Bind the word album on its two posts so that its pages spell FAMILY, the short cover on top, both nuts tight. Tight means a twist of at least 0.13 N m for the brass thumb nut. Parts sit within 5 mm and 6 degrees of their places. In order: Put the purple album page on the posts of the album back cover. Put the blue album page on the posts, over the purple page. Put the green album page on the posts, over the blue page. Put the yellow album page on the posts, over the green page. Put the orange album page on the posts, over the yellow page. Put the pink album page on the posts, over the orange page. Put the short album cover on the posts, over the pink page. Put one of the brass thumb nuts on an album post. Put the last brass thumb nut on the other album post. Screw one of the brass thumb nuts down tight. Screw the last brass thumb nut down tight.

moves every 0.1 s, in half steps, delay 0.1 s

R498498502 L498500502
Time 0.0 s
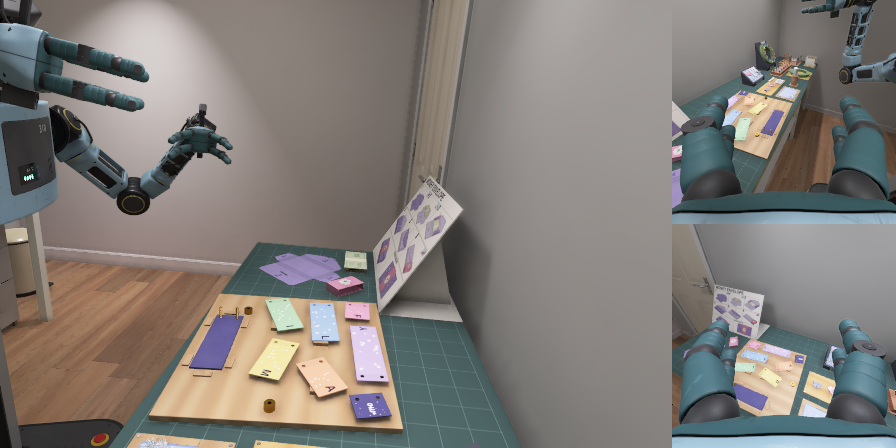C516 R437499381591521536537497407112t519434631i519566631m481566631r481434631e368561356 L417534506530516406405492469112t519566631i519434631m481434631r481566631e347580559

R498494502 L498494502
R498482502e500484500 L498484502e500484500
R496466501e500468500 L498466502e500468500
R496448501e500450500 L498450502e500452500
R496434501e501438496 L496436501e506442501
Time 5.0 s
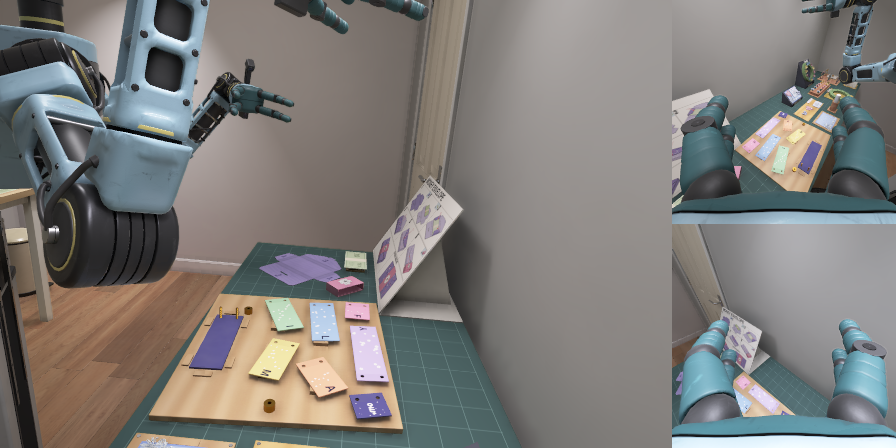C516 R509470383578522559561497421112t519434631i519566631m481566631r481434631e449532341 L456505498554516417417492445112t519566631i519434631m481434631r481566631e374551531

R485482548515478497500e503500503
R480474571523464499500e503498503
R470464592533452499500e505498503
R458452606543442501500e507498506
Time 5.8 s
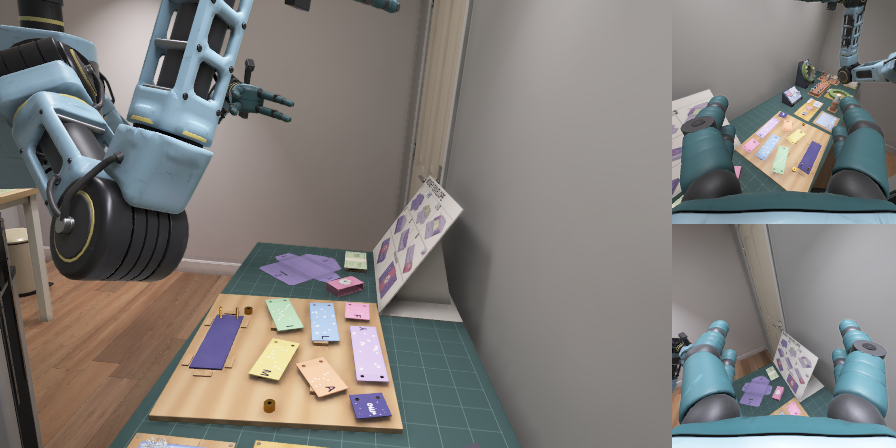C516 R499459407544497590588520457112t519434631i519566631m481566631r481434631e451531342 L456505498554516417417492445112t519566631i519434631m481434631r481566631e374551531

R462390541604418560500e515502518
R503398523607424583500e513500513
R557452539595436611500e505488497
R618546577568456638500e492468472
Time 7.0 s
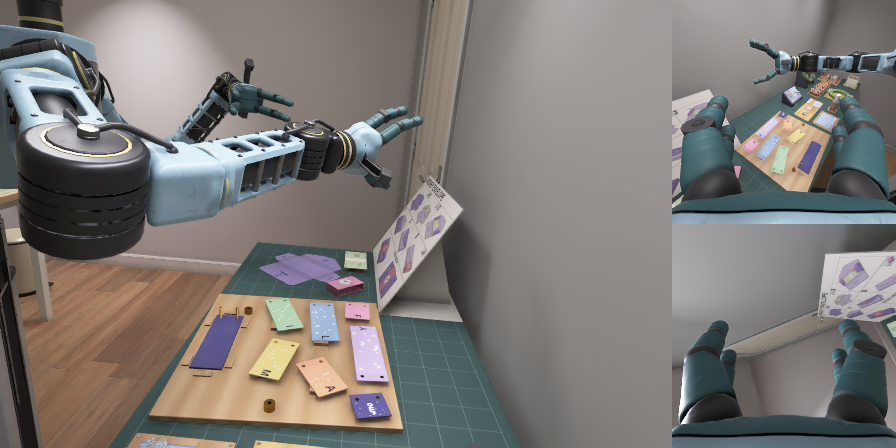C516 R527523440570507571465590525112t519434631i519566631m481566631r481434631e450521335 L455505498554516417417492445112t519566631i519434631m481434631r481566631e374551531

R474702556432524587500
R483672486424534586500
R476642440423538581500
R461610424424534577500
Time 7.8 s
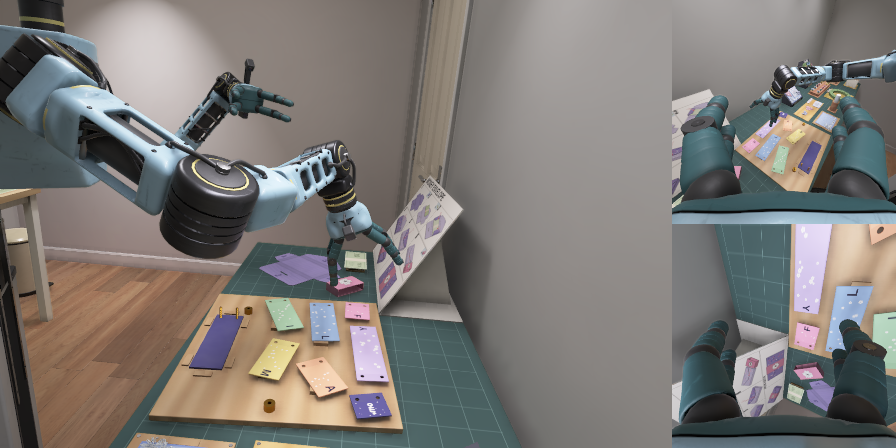C516 R517576437535593508407536498112t519434631i519566631m481566631r481434631e466529363 L456505498554516417417492445112t519566631i519434631m481434631r481566631e374551531

R442494459456504544500e519484545
R452488467466502535500
R464486476474502527500
R477490485484502519500
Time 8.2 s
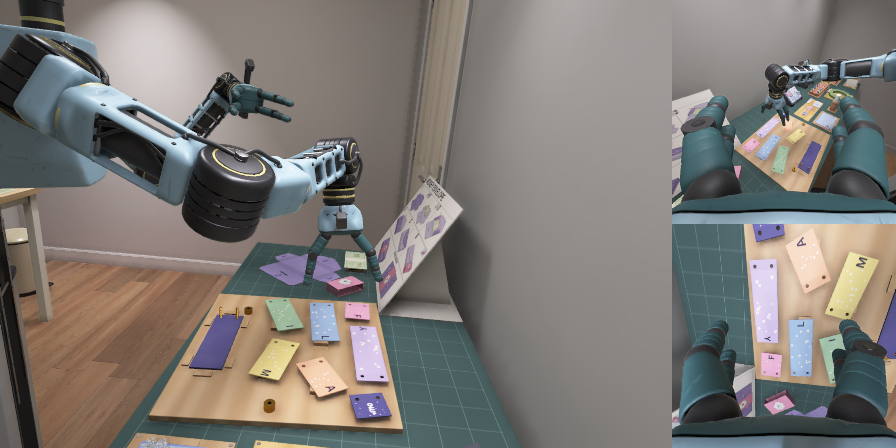C516 R506577430510598482401509495112t519434631i519566631m481566631r481434631e469527370 L455505498554516417417492445112t519566631i519434631m481434631r481566631e374551531

R488492491490502510500
hold
hold
hold
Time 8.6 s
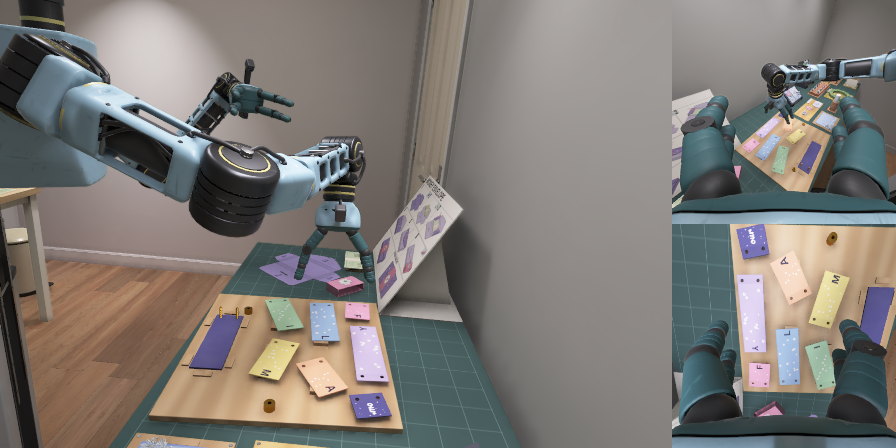C516 R504575427501597474400500495112t519434631i519566631m481566631r481434631e469526373 L456505498554516417417492445112t519566631i519434631m481434631r481566631e374551531

hold
hold
hold
R497498497
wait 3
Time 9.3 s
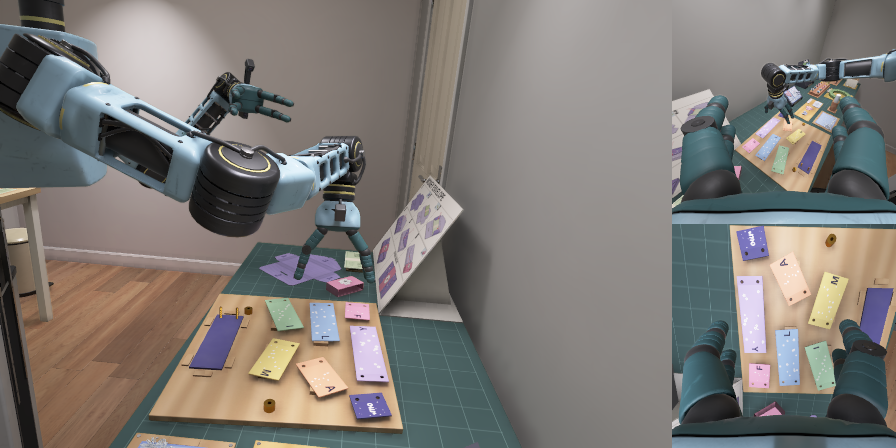C516 R503575427501596474400500495112t519434631i519566631m481566631r481434631e469526373 L456505498554516417417492445112t519566631i519434631m481434631r481566631e374551531

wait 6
R500504498t500508500i500492500m500492500r500508500
R505510497t500512500i500488500m500488500r500512500e504492501
R514522493t500511500i500489500m500489500r500511500e506488501
R523536489t500511500i500489500m500489500r500511500e505490503
R532548486t500511500i500489500m500489500r500511500
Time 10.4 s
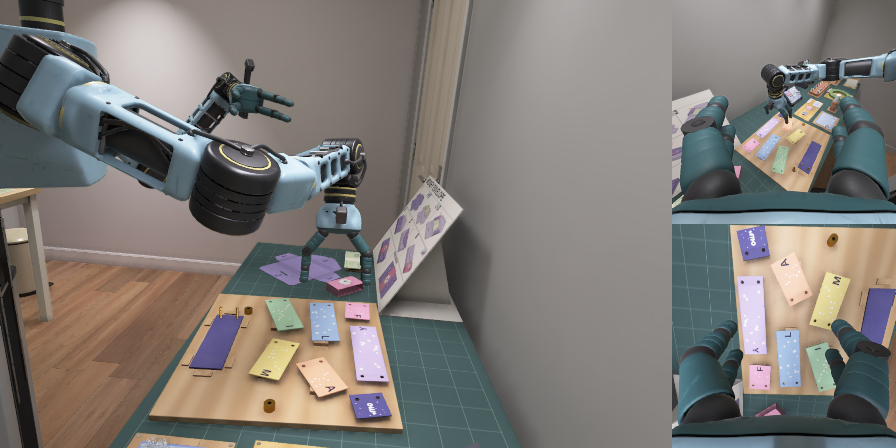C516 R504577427501596474400500496095t519445631i519556632m481556632r481444632e470525372 L455505498554516417417492445112t519566631i519434631m481434631r481566631e374551531

R536556483t500511500i500489500m500489500r500511500
R539560482t500501500i500500499m500500499r500500499
R539560480t500509500i500486500m500486500r500514500
R539560482t500503500i500496500m500496500r500504500
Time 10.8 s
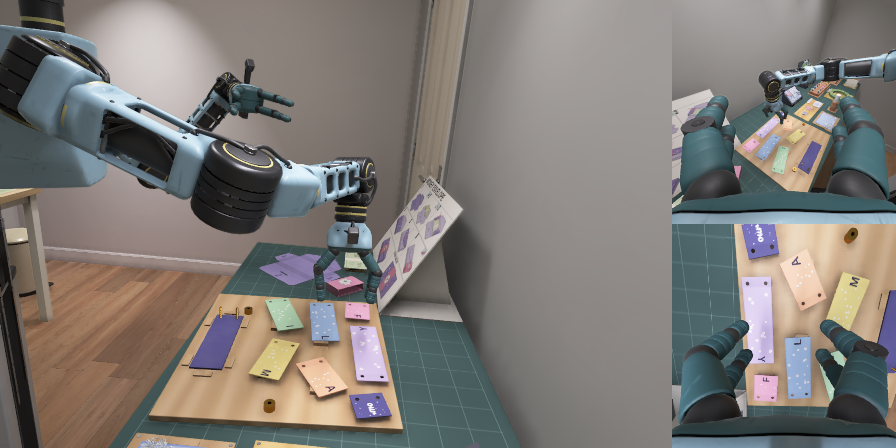C516 R510585424501596473400500496074t519456631i519546631m481546631r481454631e470526374 L456505498554516417417492445112t519566631i519434631m481434631r481566631e374551531

R541560482i500496500m500496500r500504500
R538558484
R534554483
R528544486
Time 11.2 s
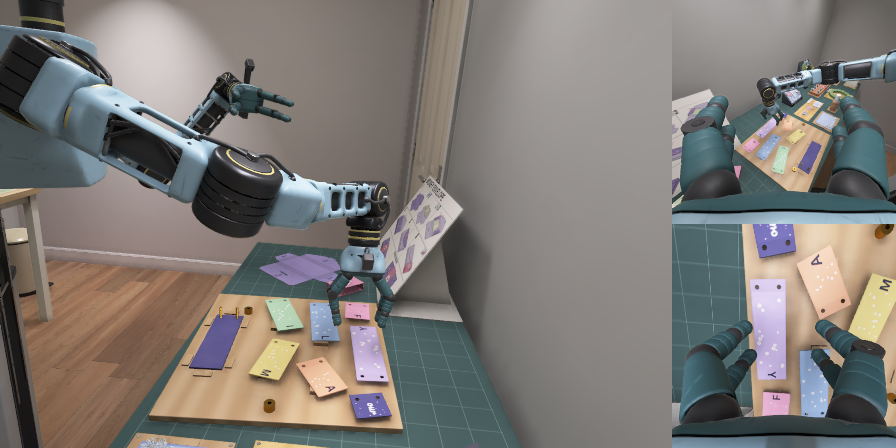C516 R517595422501596474400499496065t519459631i519541631m481541631r481459631e469528377 L456505498554516417417492445112t519566631i519434631m481434631r481566631e374551531

R521534488
R514522493
hold
hold
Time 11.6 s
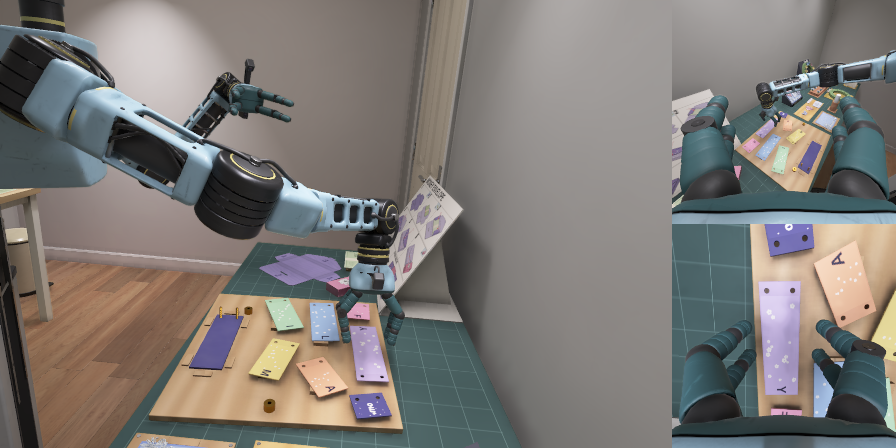C516 R522602420501596474400500496066t519459631i519541631m481541631r481459631e469530381 L456505498554516417417492445112t519566631i519434631m481434631r481566631e374551531

hold
R498500498502500500500
hold
hold
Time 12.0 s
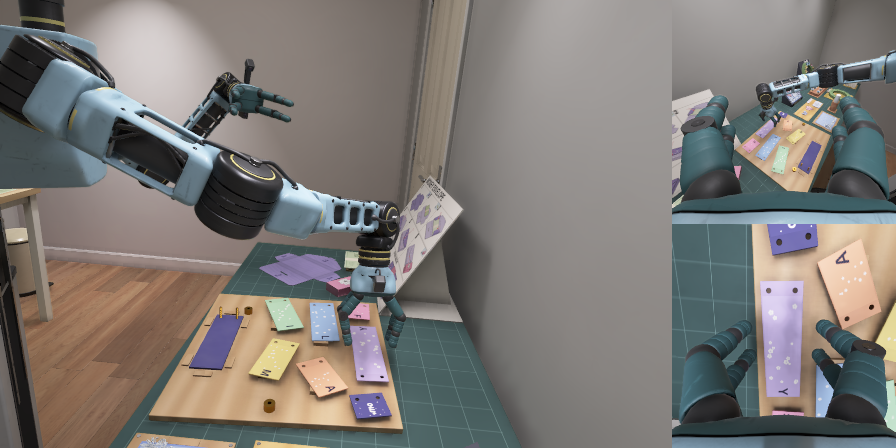C516 R522603420501597474400500495066t519459631i519541631m481541631r481459631e469530381 L455505498554516417417492445112t519566631i519434631m481434631r481566631e374551531

R498498500500500500500
hold
hold
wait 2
R498510500
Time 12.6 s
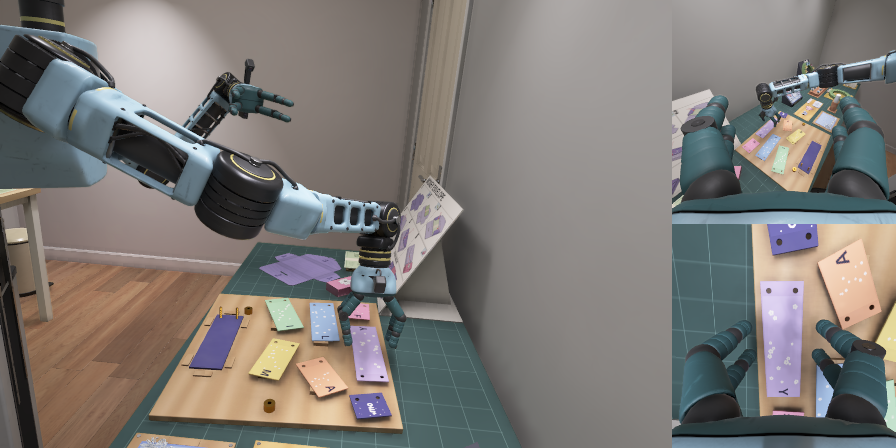C516 R522603420501597474400500496066t519459631i519541631m481541631r481459631e469530381 L456505498554516417417492445112t519566631i519434631m481434631r481566631e374551531

R500522500
R500536500
R500538500
R498532500
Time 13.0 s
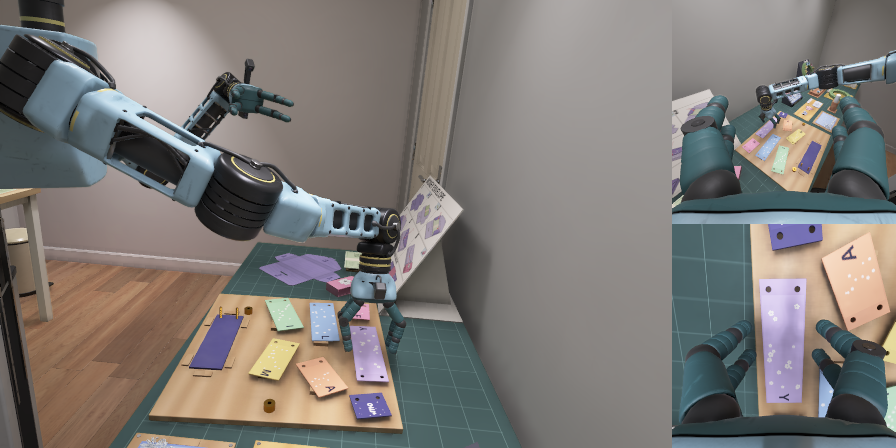C516 R522607420501597474400499496066t519459631i519541631m481541631r481459631e468531383 L456505498554516417417492445112t519566631i519434631m481434631r481566631e374551531

R498522500
hold
hold
hold
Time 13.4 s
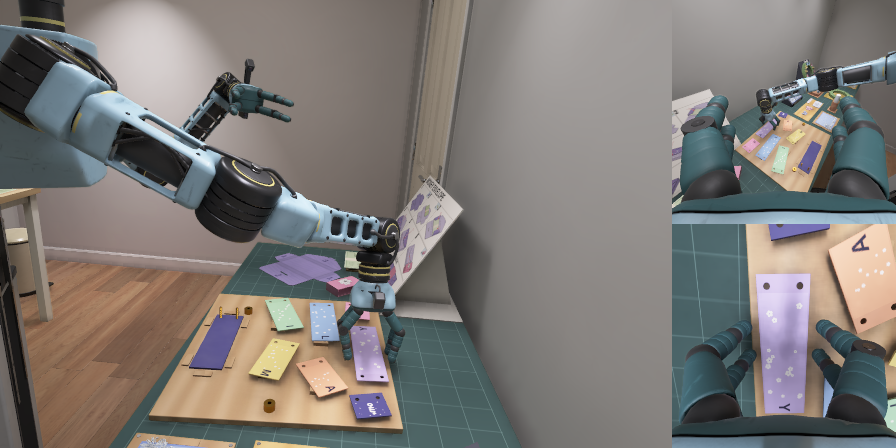C516 R522610420501597474400500496066t519459631i519541631m481541631r481459631e468532385 L455505498554516417417492445112t519566631i519434631m481434631r481566631e374551531

hold
Rt500504500i500496500m500496500r500504500
hold
Rt500504500i500495500m500496500r500504500
Rt500505500i500495500m500495500r500505500
Ri500495500m500495500r500505500
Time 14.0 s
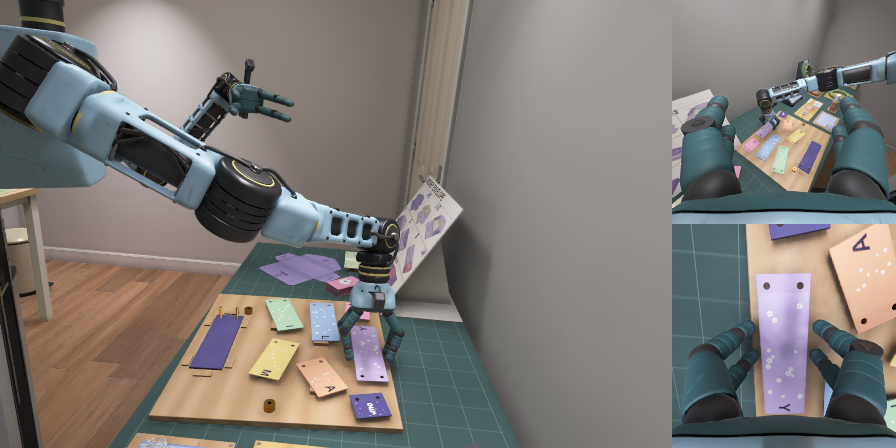C516 R522610420501597474400500495058t519463631i519537631m481538631r481462631e468533385 L456505498554516417417492445112t519566631i519434631m481434631r481566631e374551531

Rt500504499i500493499m500493499r500507499
Rt500512497i500481496m500481496r500519496
Rt500501500i500499500m500498500r500502500
R498492500t500497501i500504501m500499500r500501500
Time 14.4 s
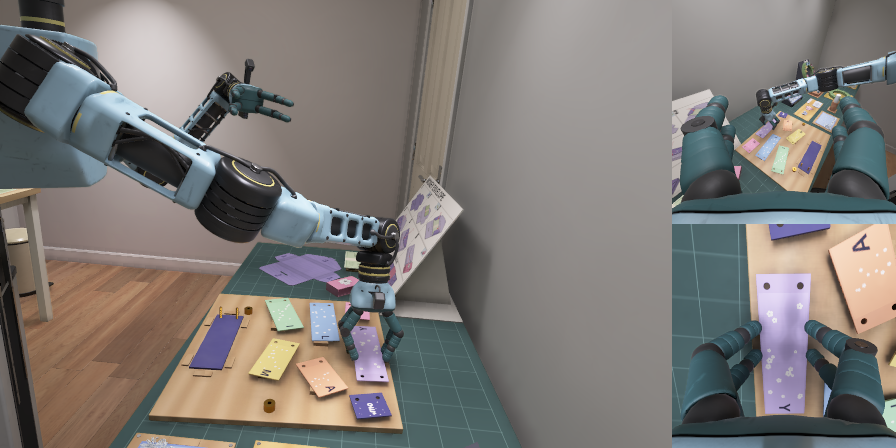C516 R522610420501597474400500495037t519472630i519525630m481533631r481467631e468533385 L455505498554516417417492445112t519566631i519434631m481434631r481566631e374551531

R498480500t500494501
R492462498500512500500
R482446498500534500500i500502500m500498500
R461444500500562500500m500497500r500503500
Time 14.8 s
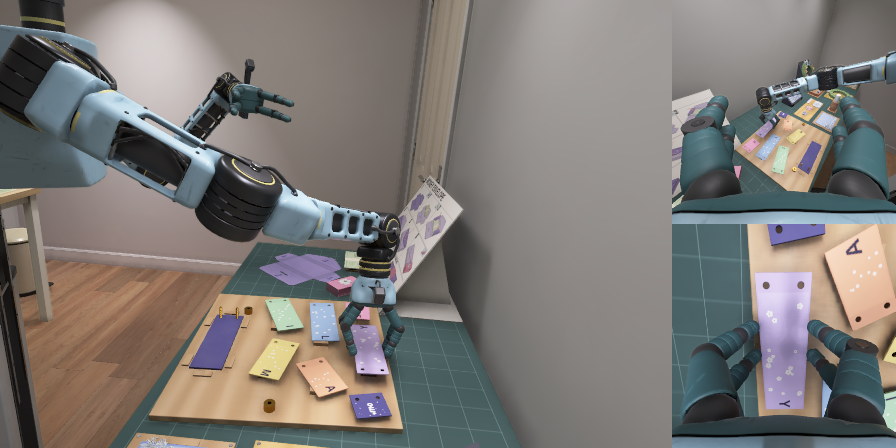C516 R522607420500597474400500499049t519467631i519532631m481535631r481465631e468532384 L456505498554516417417492445112t519566631i519434631m481434631r481566631e374551531

R438456501500586500500
R418472502500602500500
R403486503500610502500r500504500
R397494504500614502500m500496499
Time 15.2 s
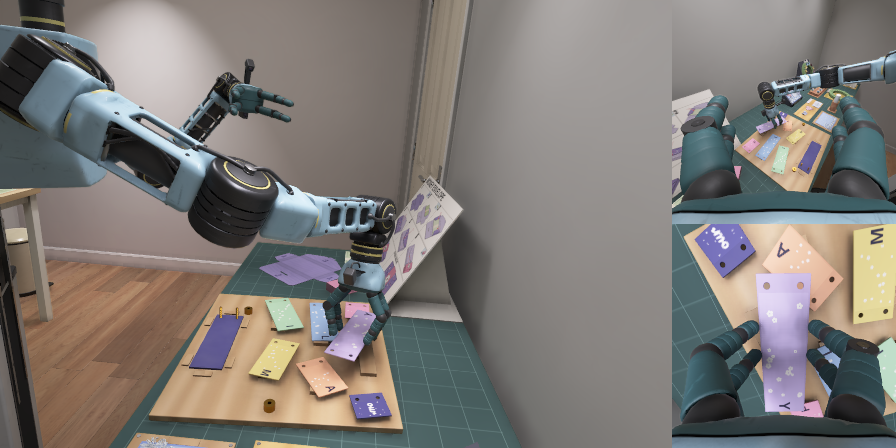C516 R512600420490597477410501544050t519467631i519533631m481534631r481466631e468532378 L455505498554516417417492445112t519566631i519434631m481434631r481566631e374551531

R396498506499616504500r500504499
R396498508500616502500
R397498510500616502500
R399498511502616502500m500496500
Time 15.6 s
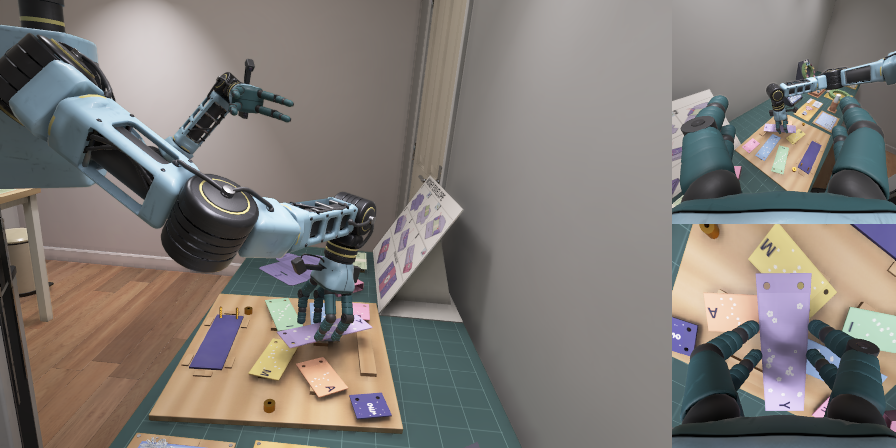C516 R496600422478597488454501589050t519467631i519533631m481534631r481466631e463536368 L456505498554516417417492445112t519566631i519434631m481434631r481566631e374551531

R403500512502616502500r500504500
R405500512501616504500m500495500
R407500512501616504500r500505500
R408500511502616502500
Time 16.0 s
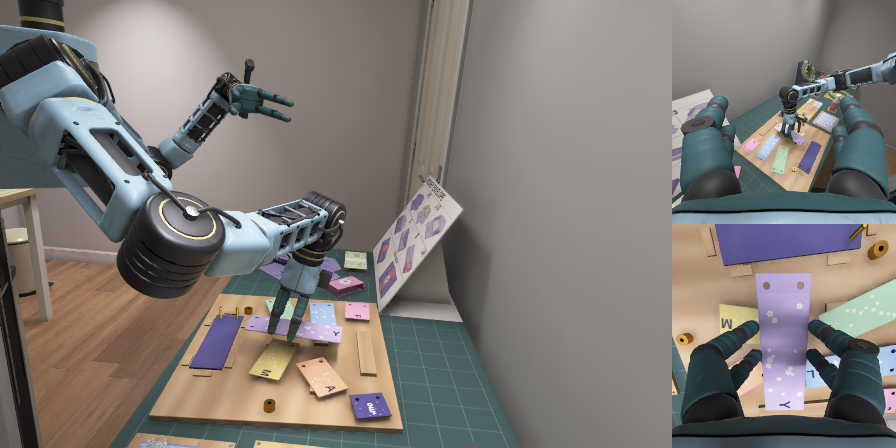C516 R481600424476597504517500599050t519467631i519533631m481534631r481466631e456540357 L455505498554516417417492445112t519566631i519434631m481434631r481566631e374551531

R410500509502616502500
R412500509502614502500
R414500508502614502500r500505499
R419502507502610502500m500495499
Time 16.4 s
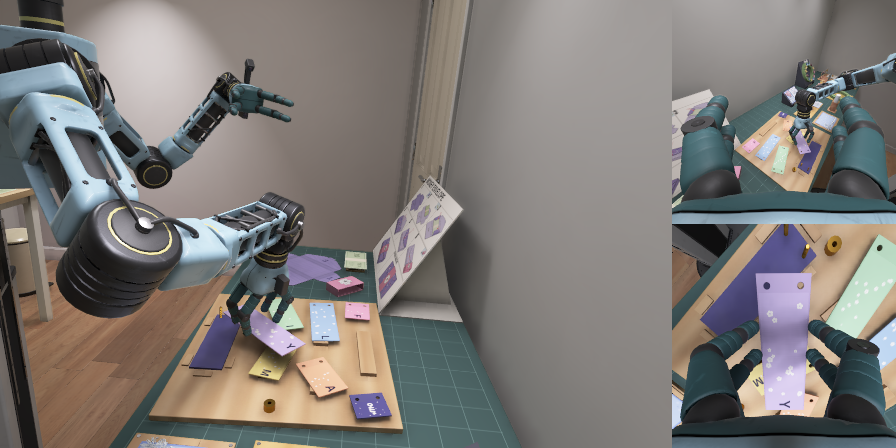C516 R467600426483597518573500569050t519467631i519533631m481534631r481466631e448540346 L455505498554516417417492445112t519566631i519434631m481434631r481566631e374551531

R423506506502604502500
R434508504502588500500m500494499r500505499
R444508502502570500500m500499500r500500501
R461508500502548500500m500503501r500497501
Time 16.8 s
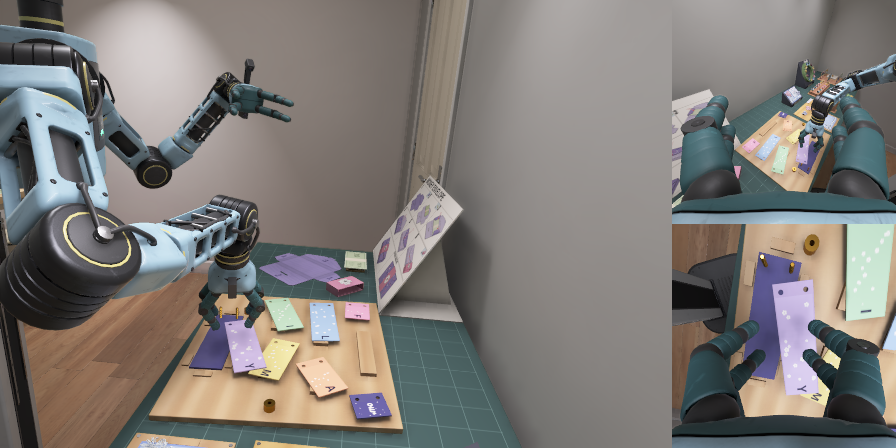C516 R455601427495597525598500519050t519467631i519533631m481529630r481470630e440540339 L455505498554516417417492445112t519566631i519434631m481434631r481566631e374551531

R476506499
R486504499500512500500
hold
hold
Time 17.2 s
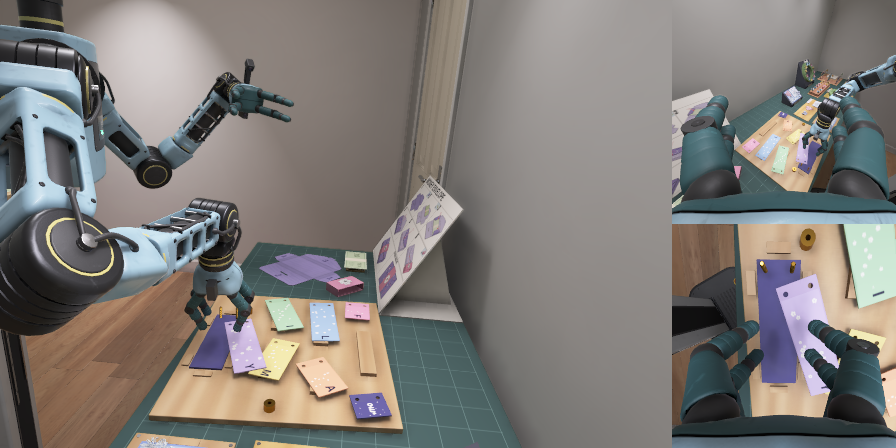C516 R451602426499596526600500503050t519467631i519533631m481532631r481468631e436541337 L456505498554516417417492445112t519566631i519434631m481434631r481566631e374551531

hold
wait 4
R502500500496496499500t500502500i500496499m500496499r500504499
R503500503490490498500t500507499i500489498m500489498r500511498
R511500506482482496500t500503500i500495499m500495499r500505499
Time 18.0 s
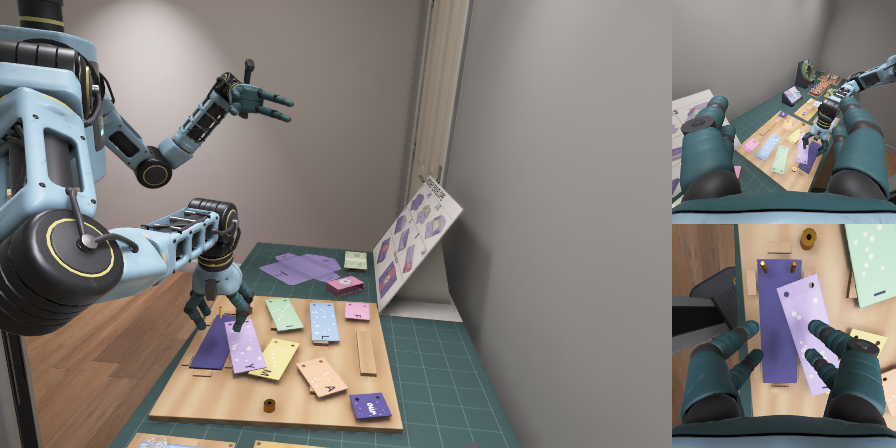C516 R451602426499597526600500503049t519467631i519532631m481532631r481468631e436541338 L455505498554516417417492445112t519566631i519434631m481434631r481566631e374551531

R517502508477476495500t500500501i500502500m500502500r500498500
R524502511475472494500t500498501i500505501
R526502512473470492500
R526502512475472492500
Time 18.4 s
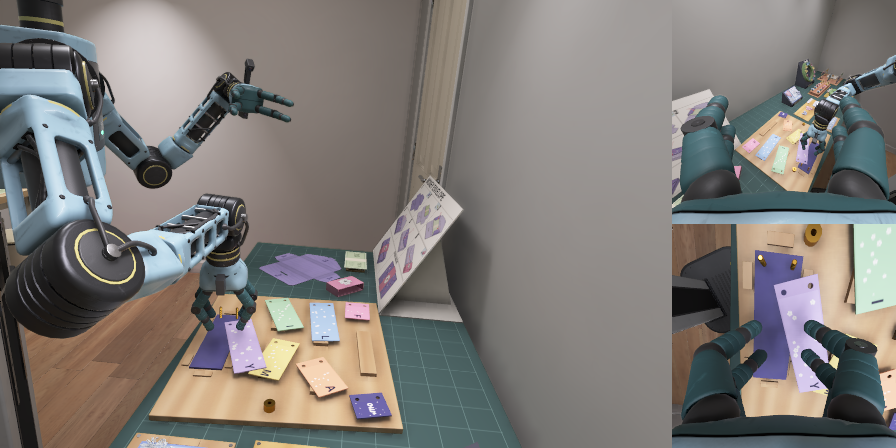C516 R454603427499599515599498515044t519469631i519529630m481529631r481471631e439546344 L456505498554516417417492445112t519566631i519434631m481434631r481566631e374551531

R524502511477474491500
R521502509481480492500
R517502506487484493500
R509500504493490496500
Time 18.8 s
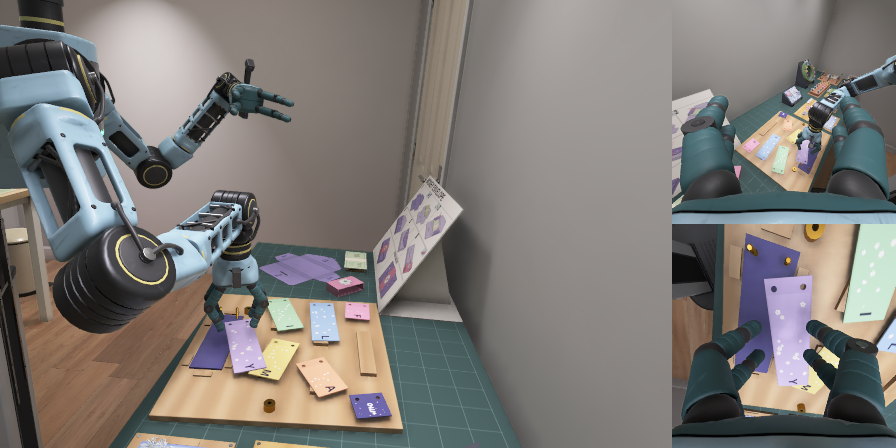C516 R458603429503600502595497530045t519469631i519531631m481531631r481469631e443549353 L456505498554516417417492445112t519566631i519434631m481434631r481566631e374551531

R505500503
R502500500498498500500
hold
hold
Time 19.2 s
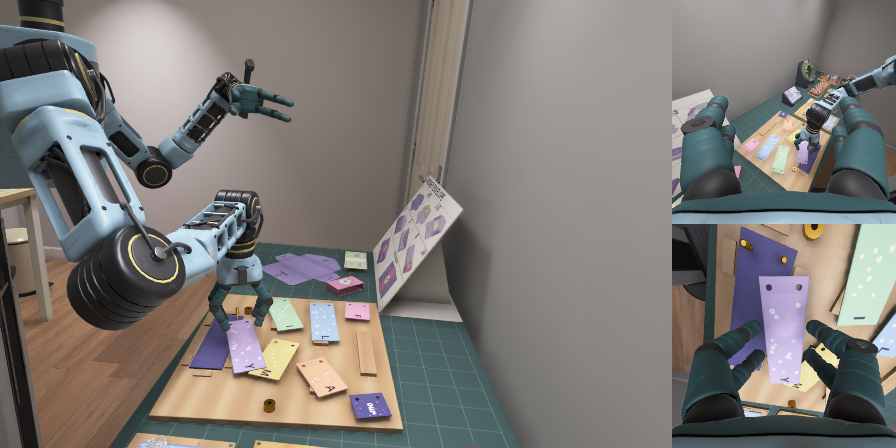C516 R460604430504600499594497534045t519469631i519531631m481531631r481469631e445550355 L455505498554516417417492445112t519566631i519434631m481434631r481566631e374551531

hold
R498498500
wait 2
R498510500
R498520500500500498500
R500530500
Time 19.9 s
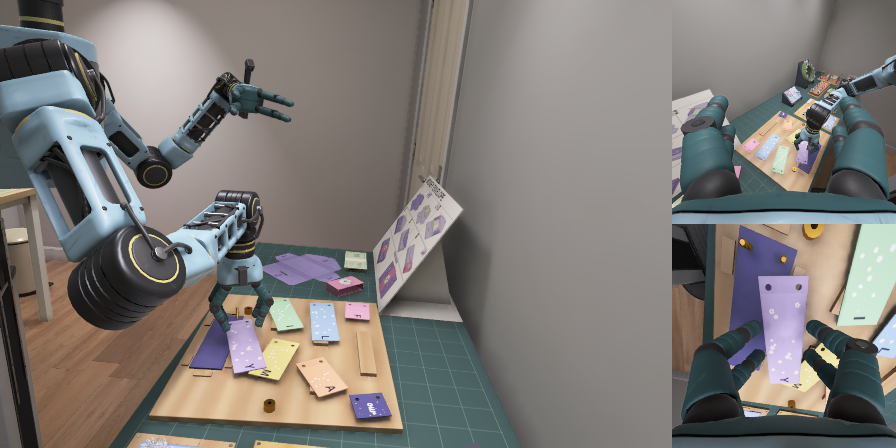C516 R460604430504600498594497534045t519469631i519531631m481531631r481469631e445550355 L455505498554516417417492445112t519566631i519434631m481434631r481566631e374551531

R498532500
R498528500
R498520500
hold
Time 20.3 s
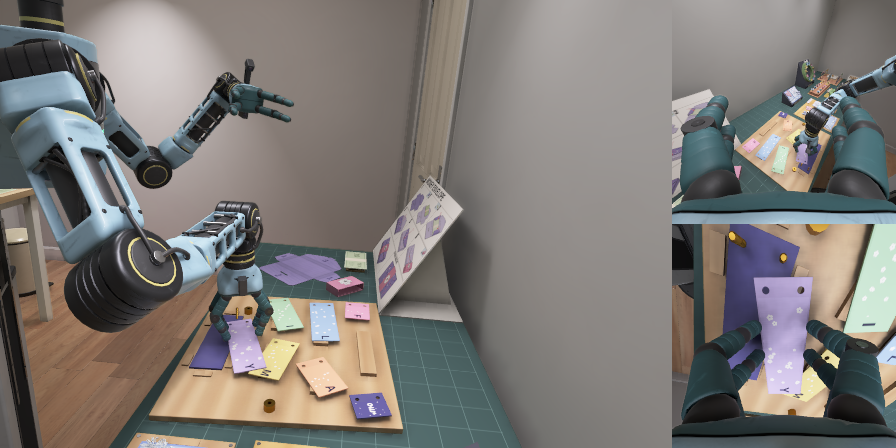C516 R460609430505600498594496534046t519469631i519531631m481531631r481469631e444551355 L455505498554516417417492445112t519566631i519434631m481434631r481566631e374551531

hold
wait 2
Rt500505499i500489500m500490500r500510500
hold
Rt500505500i500495500m500496500r500504500
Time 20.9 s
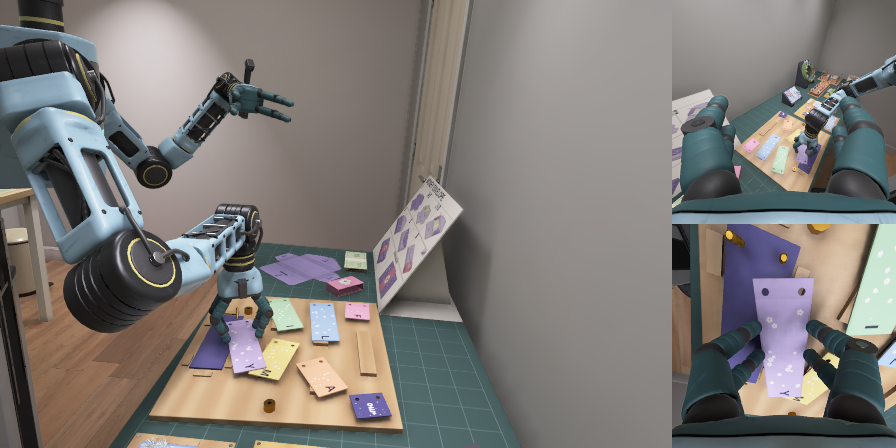C516 R460610430505600499594496534043t519470631i519529631m481529631r481471631e443551356 L455505498554516417417492445112t519566631i519434631m481434631r481566631e374551531

Rt500504500i500500499m500501500r500501500
Rt500504501m500501500r500501500
Rt500505500
Rt500506498i500489497m500489497r500511497
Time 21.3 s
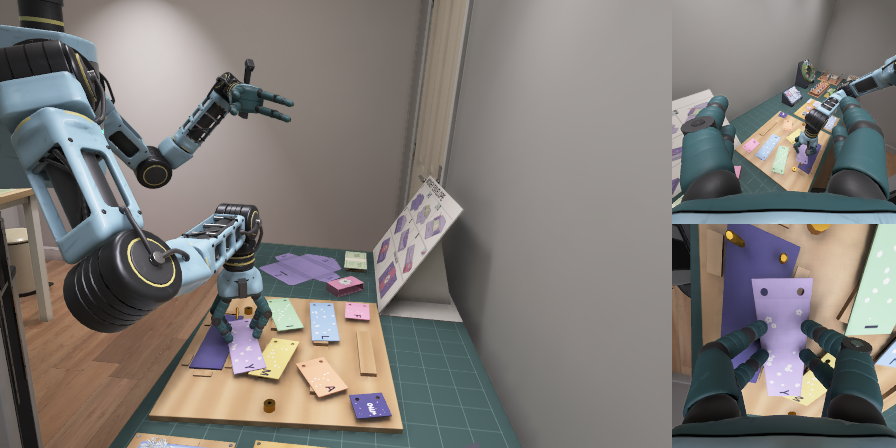C516 R460610430505600499594496534033t519476631i519525631m481526631r481474631e443551356 L455505498554516417417492445112t519566631i519434631m481434631r481566631e374551531

Rt500519493i500468488m500469488r500531488
Rt500528485i500455474m500456474r500544474
Rt500523488i500465479m500465479r500535479
Rt500488506i500518508m500515507r500485507
